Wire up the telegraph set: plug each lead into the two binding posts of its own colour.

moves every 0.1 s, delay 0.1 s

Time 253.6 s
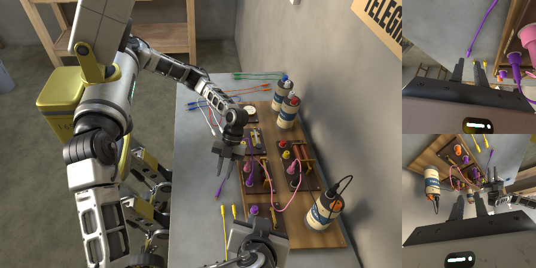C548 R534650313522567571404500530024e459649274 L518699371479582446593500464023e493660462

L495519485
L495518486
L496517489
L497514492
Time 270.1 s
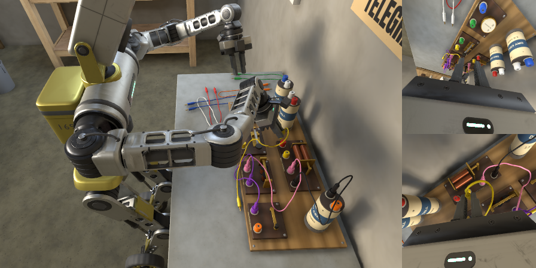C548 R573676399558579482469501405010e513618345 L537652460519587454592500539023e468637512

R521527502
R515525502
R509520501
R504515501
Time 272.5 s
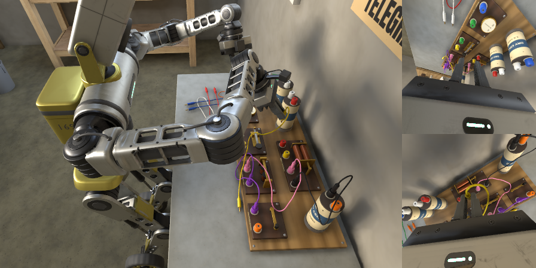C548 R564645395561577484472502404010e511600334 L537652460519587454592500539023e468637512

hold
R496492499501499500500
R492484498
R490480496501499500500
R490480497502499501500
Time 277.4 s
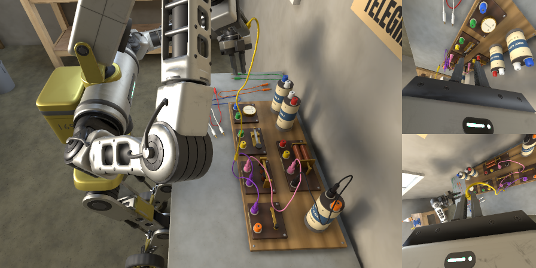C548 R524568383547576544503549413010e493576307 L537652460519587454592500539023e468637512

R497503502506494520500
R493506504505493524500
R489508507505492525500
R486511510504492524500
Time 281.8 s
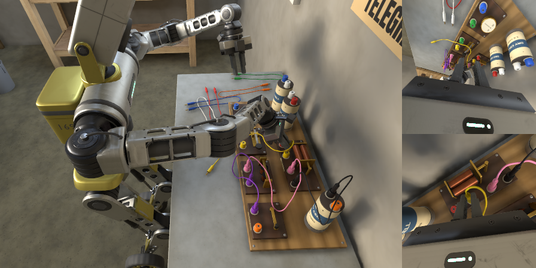C548 R581691400561577481469501405010e511623354 L537652460519587454592500539023e468637512

R500504500
R500503500
hold
R500502500
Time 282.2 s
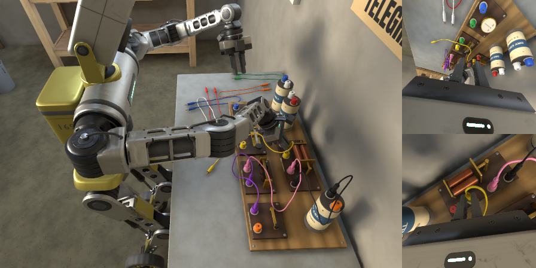C548 R581692400561577481469501405010e511623354 L537652460519587454592500539023e468637512

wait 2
R500506500
R499510500
R499513499500499502500
R498514499
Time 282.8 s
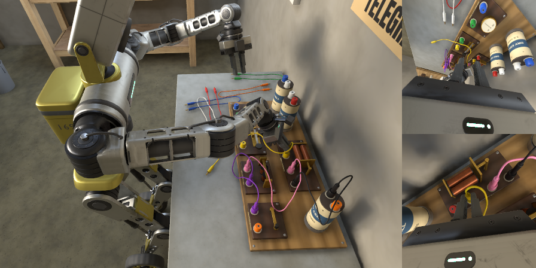C548 R581694400561577481469501405010e511625354 L537652460519587454592500539023e468637512

R498517499501500503500
R497520499
R497518499500500504500
hold
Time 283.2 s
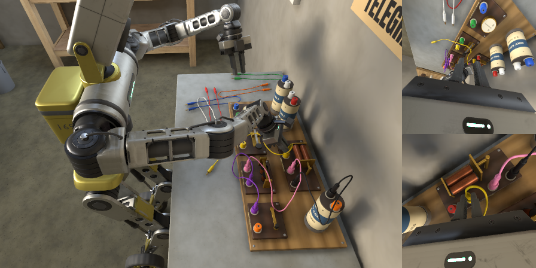C548 R581695400562576481470501405010e511626355 L536651460520587454592500539023e468637512

hold
R498510499500500503500
R499504499500500502500
R500501499
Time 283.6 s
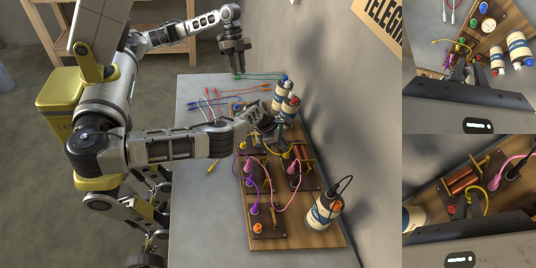C548 R581696400562576481470500405010e511625355 L537652460519587454592500539023e468637512

R500498499
hold
R500497500500501500500
hold
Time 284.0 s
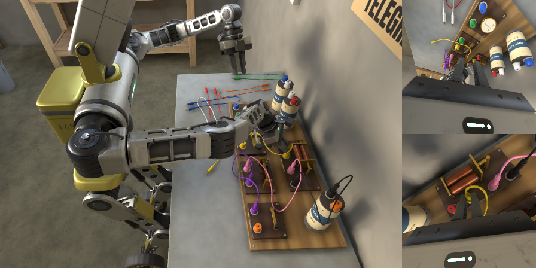C548 R581695400561577481470500405010e511625355 L537652460519587454592500539023e468637512

hold
R500500500500500500500
hold
hold
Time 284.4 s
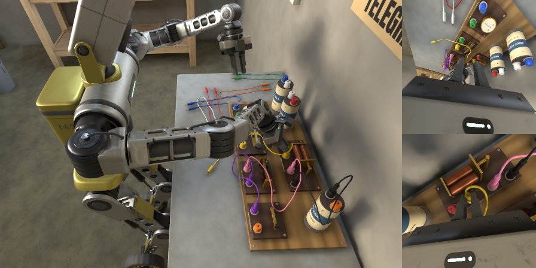C548 R581695400560577481470500405010e511625355 L537652460519587454592500539023e468637512

hold
R500500500500500500514
hold
hold
R499500500
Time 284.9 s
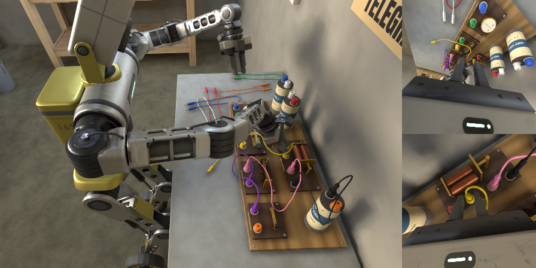C548 R581695400560577481469500405024e511625355 L537652460519587454592500538023e468637512

R498496500 L499499498499501500500
R495487500 L497496492499505500500
R490478498502502501500 L494499483498510500500
R485471492508507504500 L490511471496516501500
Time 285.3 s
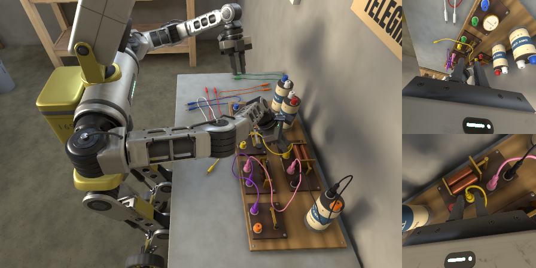C548 R579690399560578481468501405024e512621352 L536651456516586451595500531023e470638511

R482469486515512507500 L486525460494520501500
R481473478520516510500 L484533454493522501500
R481477471522518512500 L483536452493523501500
R482480468523519513500 L482537451494522501500
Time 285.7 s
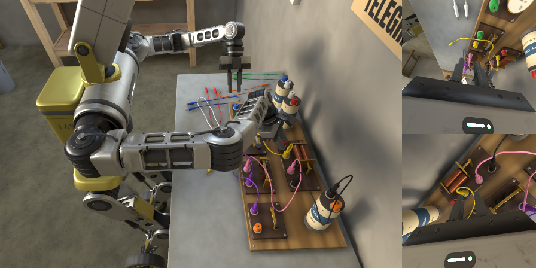C548 R570678391546589492447520417024e513613333 L529664437497581441600503499023e474647504

R482482466523520513500 L482537451494522500500
R481482465523520512500 L483537451494522500500
R481482464523519512500 L483537452494522501500
R481482463524519513500 L483536454494521501500
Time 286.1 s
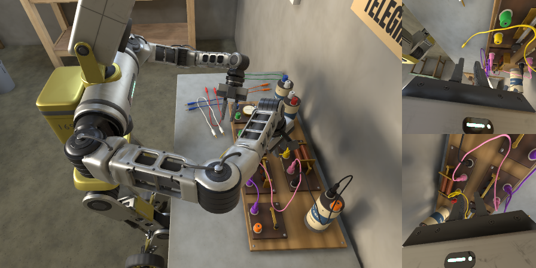C548 R562670376530595513422532446024e507612308 L521680415475575439594503465023e479657491

R481482463524519513500 L485535460495519500500
R480482463523519512500 L487533468496515500500
R481481464523519512500 L490530477497509500500
R481482465523519513500 L493525485499504500500
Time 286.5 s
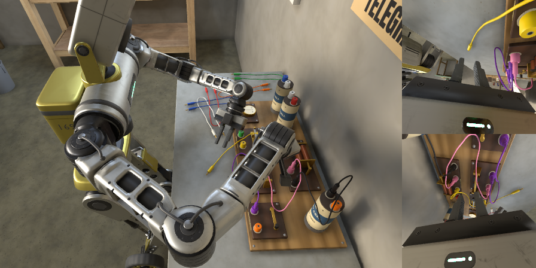C548 R554661359520589540406529482024e492616286 L516695401461571441583500445023e482664479

R482482466523518512500 L495517491
R483483468522518512500 L498508497
R485485471520516511500
R488488477517514509500
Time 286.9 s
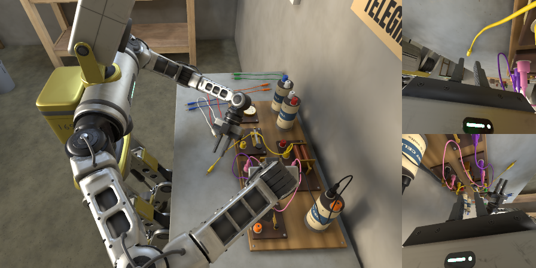C548 R546654345519576562402512516024e475618273 L514700398460571442583500444023e482666477

R491490482513511507500 L500500500
R493492486509508505500
R495495490506505503500
R498498495
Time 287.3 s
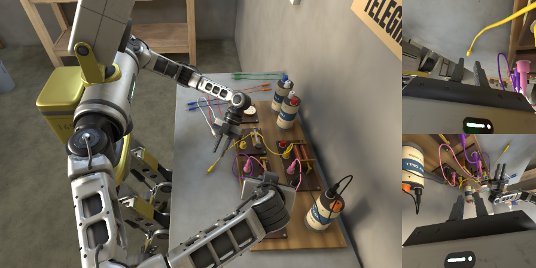C548 R543650339523567571405501530024e466619269 L514700398460571442583500444023e481666477

hold
hold
hold
L496506493
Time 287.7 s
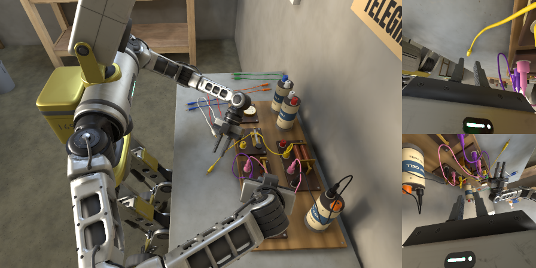C548 R543650338523567571405500530024e466619268 L514700398460571442583500444023e481666477

L491513486
L488516483
L488515484
L491514486
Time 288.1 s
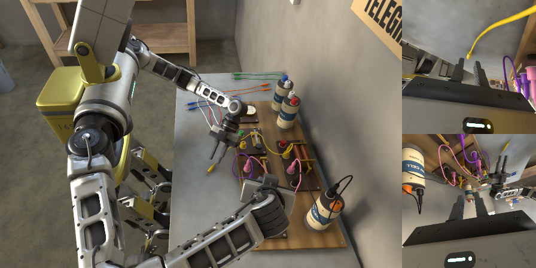C548 R543650338523567571405501530024e466619268 L510706392460571442583500444023e480669474

L494514490
L497511495
L498509498
hold
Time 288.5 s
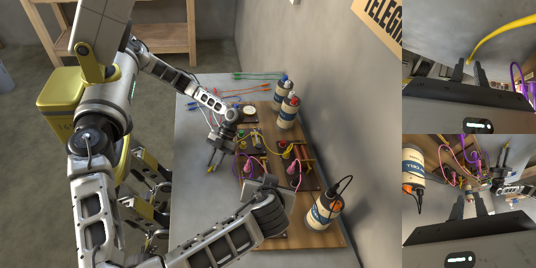C548 R543650338523567571405501530024e466619268 L508711389460571442583500444023e479671472

hold
L500500500500499500476
hold
hold
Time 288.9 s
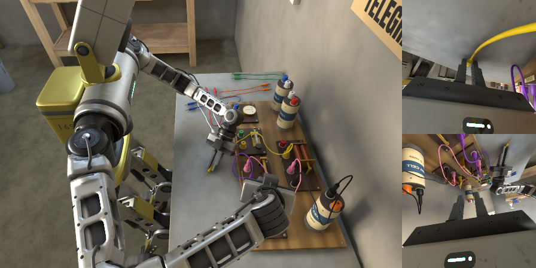C548 R543650338523567571405501530024e466619268 L508711389461571441583500445010e478672472

hold
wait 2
L501490501
L502480502501501498500
L506473504504505491500
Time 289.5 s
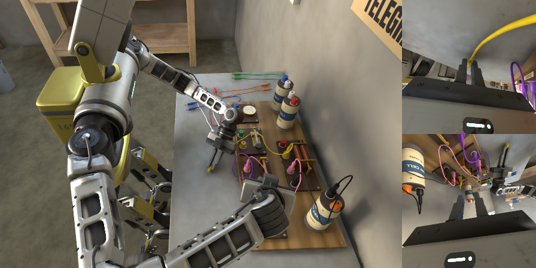C548 R543650338523567571405501530024e466619268 L508707389462572442583500445010e479670473

L510471507508509484500
L514476511512511479500
L518483513514512476500
L520486514514513475500
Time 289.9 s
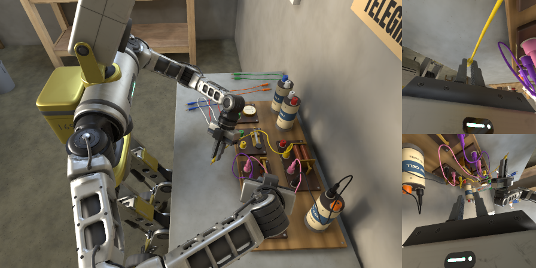C548 R543650338523567571405501530024e466619268 L514697393478589460571487431010e487662474

L521487515514513475500
L521487516514513475500e515477504
L522487515514513475500
L522487515515513475500
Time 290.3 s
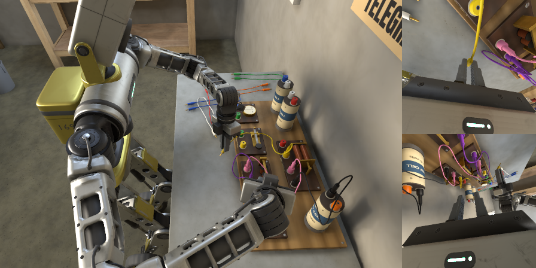C548 R543650338523567571405501530024e466619268 L523691400509598482549480415010e493653476

L522486516515513475500
L522486516514513474500
L521487515514513475500
L520489513513513476500
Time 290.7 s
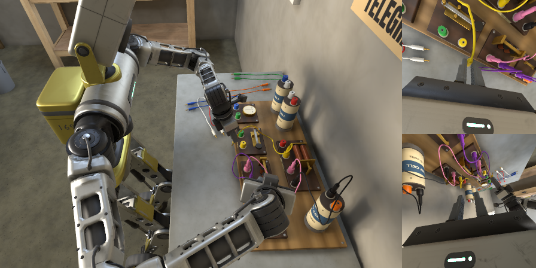C548 R543650338523567571405501530024e466619268 L533685407543590498524486404010e496646478

L518492513513512477500
L515499511511510480500
L511506507508508484500
L507513504505505491500e497502504
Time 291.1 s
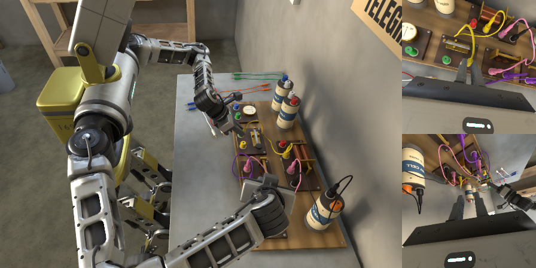C548 R543650338523567571405501530024e466619268 L540684412568573503506499400010e494644482

L504517502e497503502
L502512502
hold
hold
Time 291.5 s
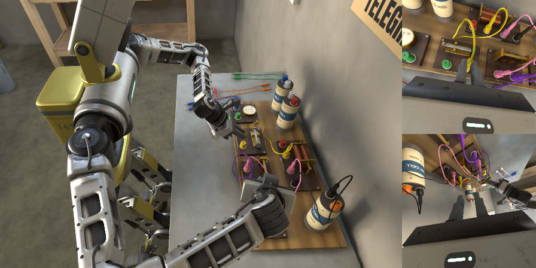C548 R543650338523567571405501530024e466618268 L541689412570571503504500400010e493645482

hold
L500502499
L500504499
L500505499
L500505500
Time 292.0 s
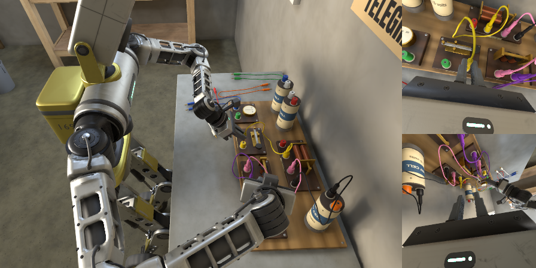C548 R543650338523567571405501530024e466618268 L541690412570571503504500400010e493646482

L500505500
L500505500
L499504500
L499503500
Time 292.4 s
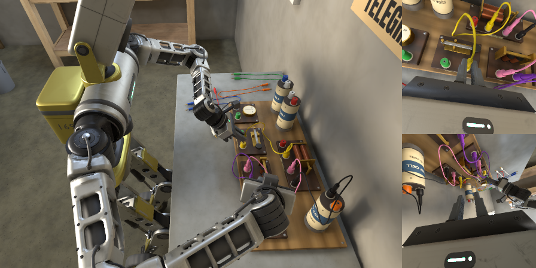C548 R543650338523567571405501530024e466618268 L541692412570571503504500400010e493647482

L500503500
hold
hold
L500504500
L500508500
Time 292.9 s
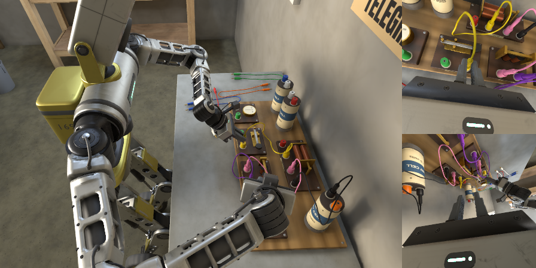C548 R543650338523567571405501530024e466618268 L541693412570571503504500400010e493648482

L499511500500500501500
L499511500500500502500
L499514501500500503500
L498514501
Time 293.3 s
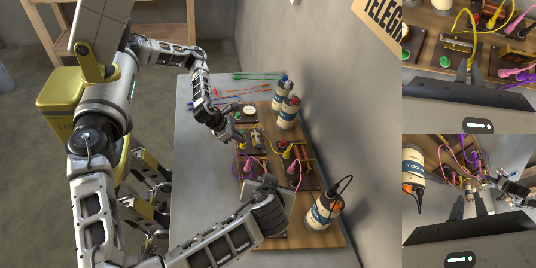C548 R543650338523567571405501530024e466618268 L541696412570571503504500400010e492649482

L498514501
L498514501500500504500
hold
hold
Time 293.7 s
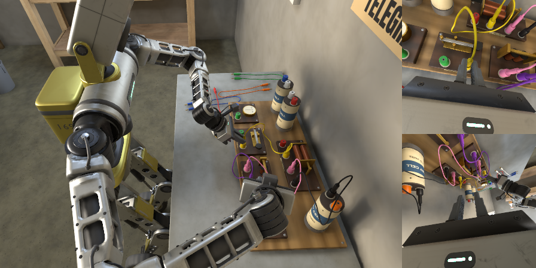C548 R543650338523567571405501530024e466618268 L540696412571570503504500400010e492649482

L499508500
L499503500500500502500e502497501
L500500500
L500498499
hold
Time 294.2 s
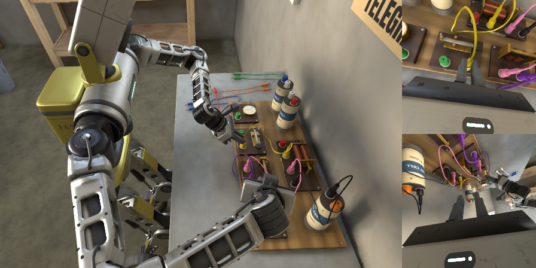C548 R543650338523567571405501530024e466619268 L541696412570571503504500400010e492648482

hold
L500497499500501499513
hold
L499499500500500500500
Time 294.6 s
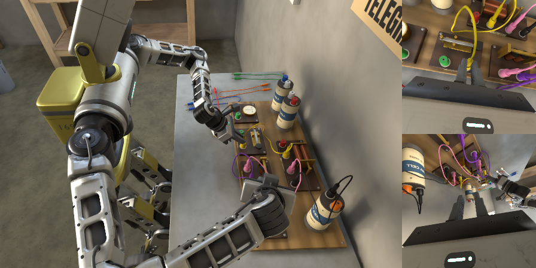C548 R543650338523567571405501530024e466619268 L541695412571571502503500400023e493648482

L500501501
L499499501
L495492501
L491484502499499501500
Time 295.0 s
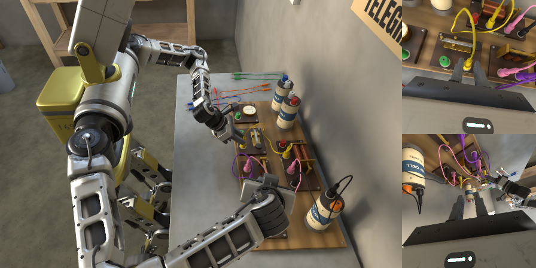C548 R543650338523567571405501530024e466619268 L540693412570571503504500400023e492648482

L487480505494493505500
L485480510487487509500
L485487514483483512500
L488495517481481513500e486501521
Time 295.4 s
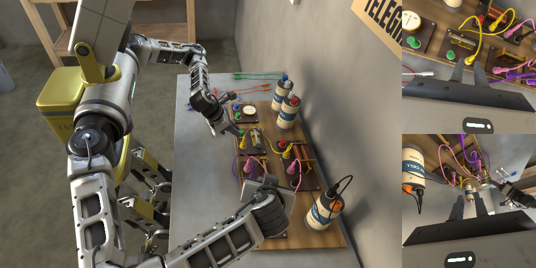C548 R543650338523567571405501530024e466619268 L533686416561579501522485404023e490647487

L490500519480480514500e483500523
L490503520479480514500e479502524
L490504520479480514500e476502525
L491504521479480514500
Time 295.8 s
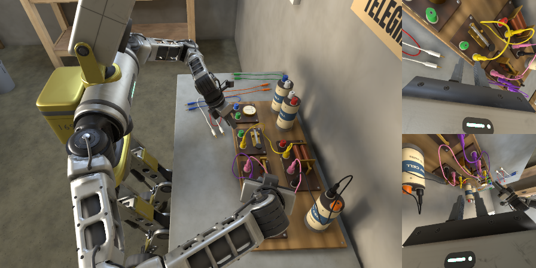C548 R543650338523567571405500530024e466619268 L529686425544589490554465424023e481648497

L491504521480480514500
L490505522480480514500
L490504522479480514500
L490504522479480514500
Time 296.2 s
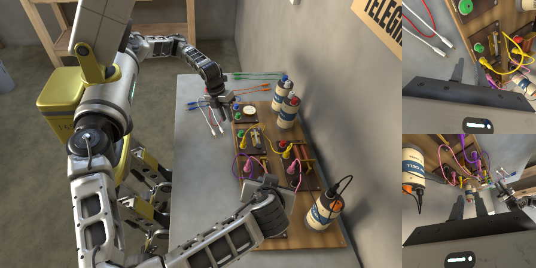C548 R543650338523567571405501530024e466619268 L525688434531591473581460457023e467646508

L490504521480480514500
L491504521480480514500
L491504521479480515500
L491505520479481514500
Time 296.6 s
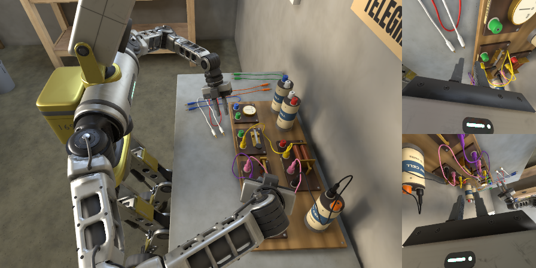C548 R543650338523567571405500530024e466619268 L520690444523585453596472496023e453641517

L492506518480481513500
L493507515481482513500
L495510511484485511500
L497515506488488509500
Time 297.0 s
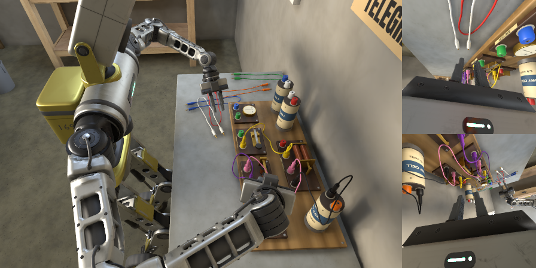C548 R543650338523567571405501530024e466619268 L517693450523574436596494527023e444636520

L499518500493493505500
L500518496
L500511496
L500504499
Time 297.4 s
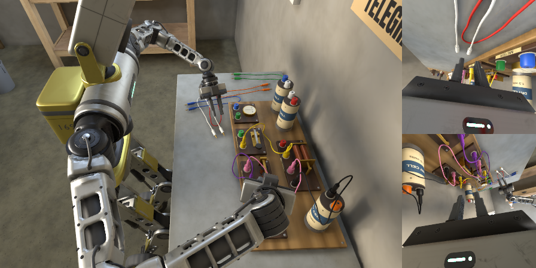C548 R543650338523567571405501530024e466619268 L517699450524571433594500533023e444639519

hold
hold
L503506492
L506513484
L507516481500499501500e513515492
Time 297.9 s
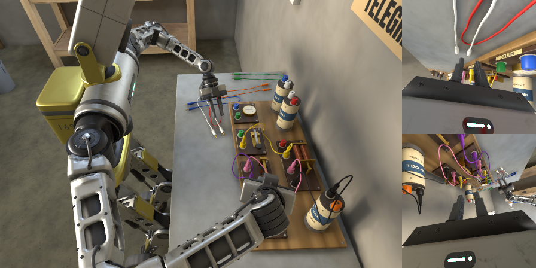C548 R543650338523567571405501530024e466619268 L518702448524571433594500533023e446643518

L507515483
L505514487
L503514490
L502511494
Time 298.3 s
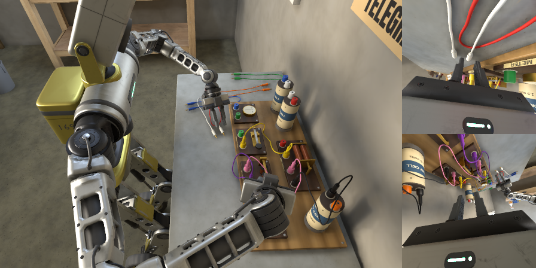C548 R543650338523567571405501530024e466619268 L521708441524571434594500534023e450648514

L501508497
L500505499
hold
L500500500500500500476
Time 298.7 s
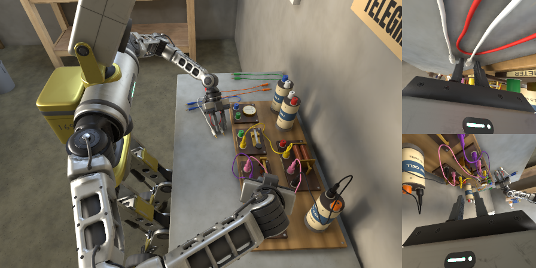C548 R543650338523567571405501530024e466619268 L521711440524571434594500534023e451650513

hold
hold
hold
hold
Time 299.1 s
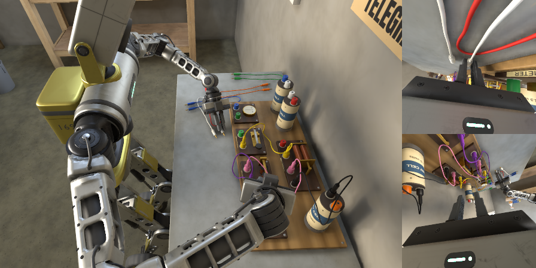C548 R543650338523567571405501530024e466619268 L521711440524571434594500534010e451650513

hold
L499488497
L498474492500501499500
L495461480501504496500
